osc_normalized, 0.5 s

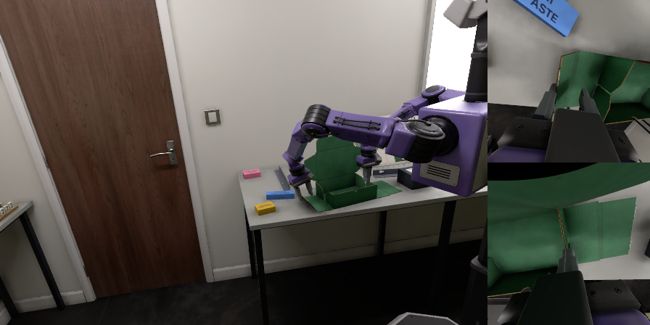R 464 -63 74, 1 0 -100, -24 -97 -1, 0. L 548 253 62, -6 -25 -97, -23 -94 26, 45. Base. Camera -370 1048 695, 83 -44 -35, -50 -86 -10

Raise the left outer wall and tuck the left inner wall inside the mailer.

[0.000, 0.000, 0.000, 0.000, 0.000, 0.000, 1.00, 0.000, 0.002, -0.003, 0.010, 0.004, 0.001, 1.00, 0.000, 0.000, 0.000]
